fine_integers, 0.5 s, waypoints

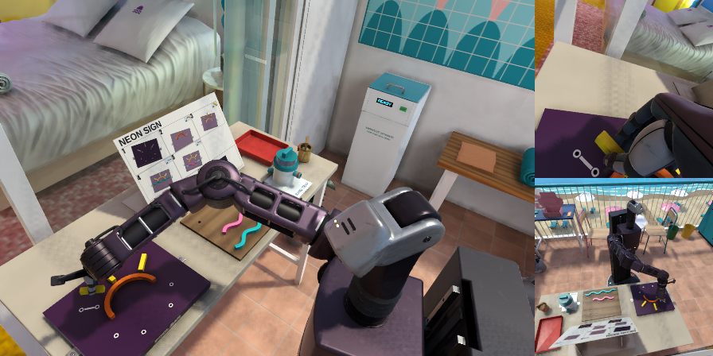R 619 10 83, 10 22 -97, 72 -68 -9, 7, tips 15 23 105, 17 44 105, 5 41 101, -7 27 56, -16 28 52. Base. Camera 139 314 812, 21 -74 -64, -94 -33 8
61941,969,8287,-27236,-11565,-2642,735,1464,2281,10494,1672,4440,10474,461,4112,10140,-726,2714,5643,-1639,2834,5250,0,0,0

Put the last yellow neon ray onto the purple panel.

62615,3145,5544,-27028,-12013,-2693,0,1501,3651,10149,1659,3864,10251,420,3437,9731,-803,2750,5720,-1569,2846,5232,-1,21,2
